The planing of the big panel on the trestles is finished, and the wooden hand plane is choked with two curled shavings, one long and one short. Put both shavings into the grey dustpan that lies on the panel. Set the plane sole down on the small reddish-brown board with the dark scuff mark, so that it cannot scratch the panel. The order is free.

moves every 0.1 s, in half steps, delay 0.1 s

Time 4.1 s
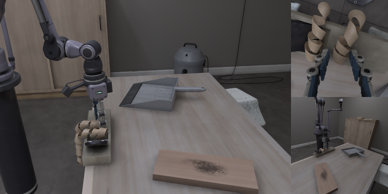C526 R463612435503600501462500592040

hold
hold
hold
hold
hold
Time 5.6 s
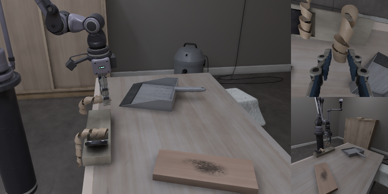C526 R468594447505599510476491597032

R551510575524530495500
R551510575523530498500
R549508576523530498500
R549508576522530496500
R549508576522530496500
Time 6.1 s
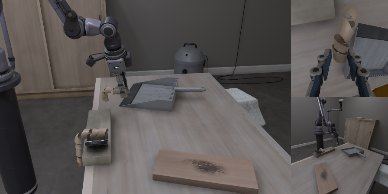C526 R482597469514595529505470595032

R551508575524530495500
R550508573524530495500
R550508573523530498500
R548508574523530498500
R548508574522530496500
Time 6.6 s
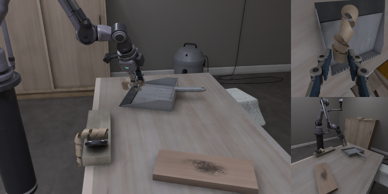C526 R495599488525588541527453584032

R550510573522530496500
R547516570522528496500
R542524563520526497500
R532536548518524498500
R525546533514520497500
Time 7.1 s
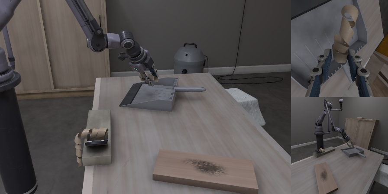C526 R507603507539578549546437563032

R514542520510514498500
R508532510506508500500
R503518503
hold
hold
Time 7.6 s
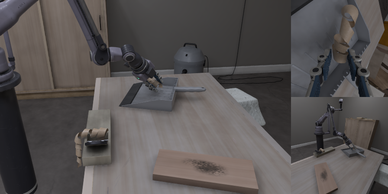C526 R511613512546573551552432551032

hold
R500500500500500500534
hold
hold
hold
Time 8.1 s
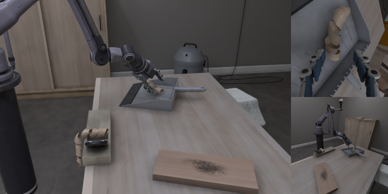C526 R511613512546573551552432552065

hold
hold
hold
hold
hold
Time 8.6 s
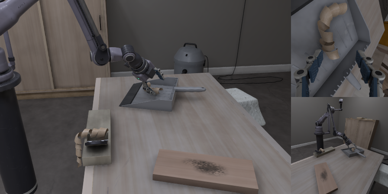C526 R511613512546573550552432552066

R493484492
R482468481
R469454462494496502500
R461450446489490504496
R456462433481484507500
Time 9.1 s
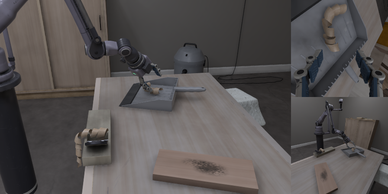C526 R506605506544575549552434555066

R456476427476480509495
R457484424474476510500
R457486424474476510497
R458488426472476510500
R457488424472476510497
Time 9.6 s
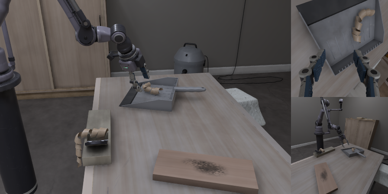C526 R495599486529588538543453577056

R459486423472478510500
R459486423472478510497
R457486424472476510500
R457486424472476510500
R459486423472478510500
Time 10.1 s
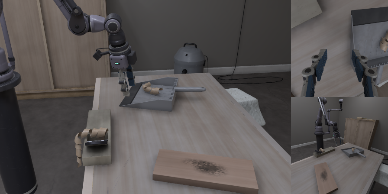C526 R483595466513597519527478594050

R459486423472478510495
R459486423474478510500
R457486424474476510497
R457486424472476510500
R460486425472478510500
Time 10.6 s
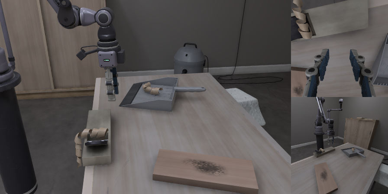C526 R472591445503600497507503600042

R464496430474480510500
R472510440479484508500
R484522461487490505500
R493524481494496502497
R498516494
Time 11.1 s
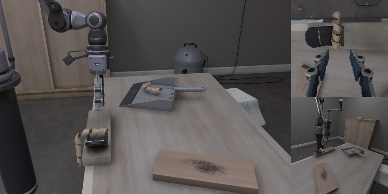C526 R464593430498598479492521598042

hold
hold
hold
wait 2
R498520494
R495540487
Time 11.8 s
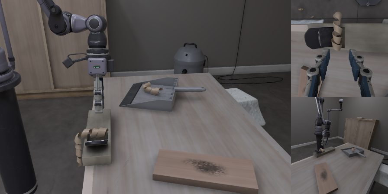C526 R464594429498598479492521597039

R496550484500498500500
R496552484
R497546486
R498538490
R500532494
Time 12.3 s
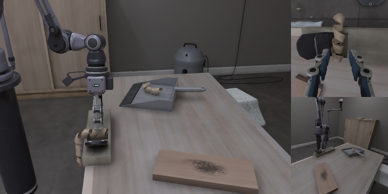C526 R463607425499598479491521597039

R501526496
R501516497
R500508500500500500488
hold
hold
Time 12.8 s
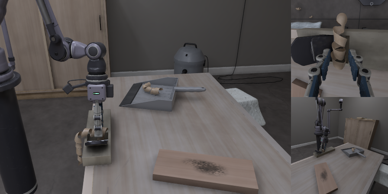C526 R463612424499598478491521597031

hold
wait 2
R500478500
R498454501
R496428501
R496410501
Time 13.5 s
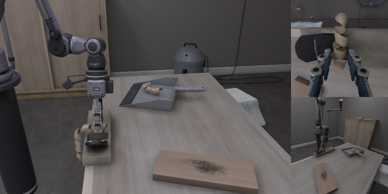C526 R463605425498598479491521597031

R496398506503504501500
R498402511503508501500
R506432523504520505500
R512468534507532508500
R518492538510538509500
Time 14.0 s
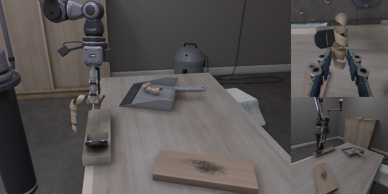C526 R463584428495598481498519598031

R518504538509536507500
R518508538509536507500
R516508539512538509500
R516508539512538509500
R518508538510536509500
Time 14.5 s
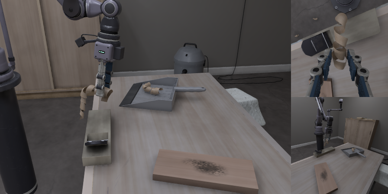C526 R467584438483598493530512595031

R518510538510536509500
R518510538512538509500
R518508538511538507500
R519508540509536507500
R517508541510536509500
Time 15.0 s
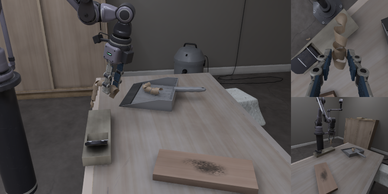C526 R472586448476596510560507579031

R518508538512536509500
R518508538511538507500
R518508538509538507500
R519508540510536509500
R519508540512536509500
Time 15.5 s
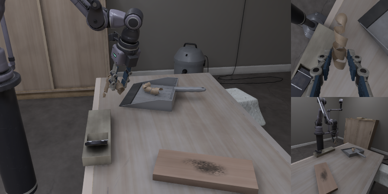C526 R477588459474593527583507555031

R518508538512538509500
R518508538509538507500
R520508537509536507500
R520508537510536509500
R520508537512536509500
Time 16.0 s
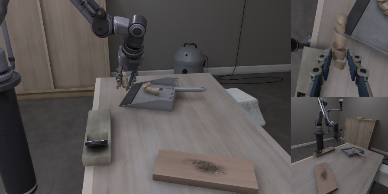C526 R482591470479588543596511525031

R518508538511538507500
R518506538509538507500
R518506538510536509500
R521508539510536509500
R520508537510538509500
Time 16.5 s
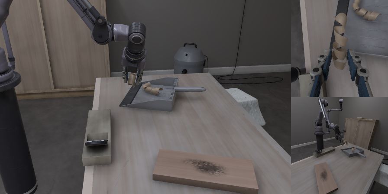C526 R487593480489582556598518492031

R520508537509538507500
R520508537509536507500
R520506537511536507500
R518506536512536509500
R518508536510538509500
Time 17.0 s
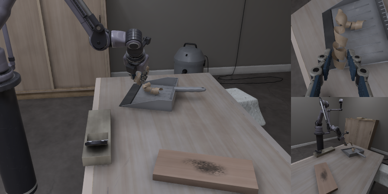C526 R493595490504576564588528461031

R519510535509538507500
R519512535509536507500
R519514534510536509500
R518522532510536509500
R517530528509536507500
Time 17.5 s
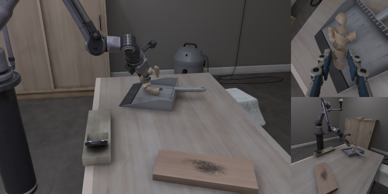C526 R498598500521572567567539437031

R513536523509534507500
R509540518507530506500
R507534512506522504500
R505524507503514503500
R503512503
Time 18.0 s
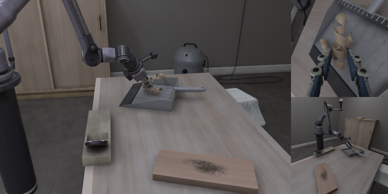C526 R501607506535568564544548424031

R501504502501502502500
hold
R500500500500500500500
R499500498500500500535
hold
